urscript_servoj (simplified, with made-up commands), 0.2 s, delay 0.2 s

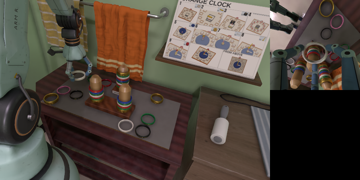R joints -17 14 121 -3 38 12, 375 122 961, 1 1 -100, 99 13 1, 68, tips 0 -42 146, 36 20 146, -37 21 146. Torso joints 281. Base. Camera -165 -337 1411, 75 24 -62, 36 -93 8
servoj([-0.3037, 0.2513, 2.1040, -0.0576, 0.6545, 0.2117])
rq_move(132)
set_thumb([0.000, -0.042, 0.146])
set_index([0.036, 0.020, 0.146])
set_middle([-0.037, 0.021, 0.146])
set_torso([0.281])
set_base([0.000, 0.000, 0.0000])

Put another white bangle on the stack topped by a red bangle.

servoj([-0.1359, 0.2798, 2.0078, -0.0271, 0.7206, -0.0091])
rq_move(159)
set_thumb([0.000, -0.035, 0.145])
set_index([0.026, 0.015, 0.144])
set_middle([-0.026, 0.014, 0.145])
